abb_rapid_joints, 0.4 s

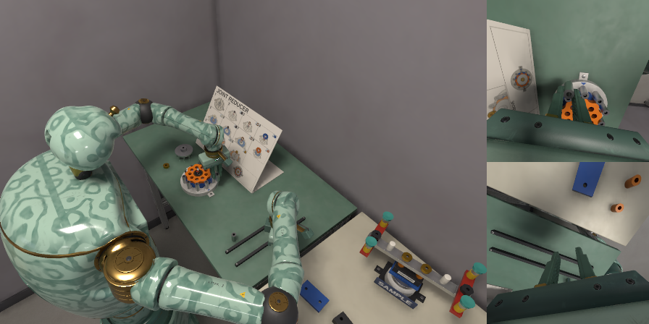R joints 91 56 -90 106 -127 104 72, 468 -282 115, 0 0 -100, -81 -59 0, 30. L joints 87 29 -89 96 113 -106 3, 488 112 94, 2 0 -100, -99 14 -2, 17. Torso joints 338. Base. Camera 81 -624 1002, 42 57 -71, 80 -60 0
T_ROB_R: MoveAbsJ [90.9,55.6,-90.5,105.6,-127.1,103.8,71.6], vmax, fine, tool0;
T_ROB_R: g_MoveTo 30.0;
T_ROB_L: MoveAbsJ [86.9,28.9,-88.5,96.0,113.5,-105.5,2.7], vmax, fine, tool0;
T_ROB_L: g_MoveTo 16.8;
Set_torso [338.4];
Set_base [0.0,0.0,0.0];

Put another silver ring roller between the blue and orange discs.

T_ROB_R: MoveAbsJ [90.9,55.6,-90.5,105.6,-127.2,103.8,71.7], vmax, fine, tool0;
T_ROB_L: MoveAbsJ [91.8,48.5,-87.9,108.9,121.0,-109.0,3.0], vmax, fine, tool0;
T_ROB_L: g_MoveTo 0.0;
Set_base [0.0,-0.1,0.0];
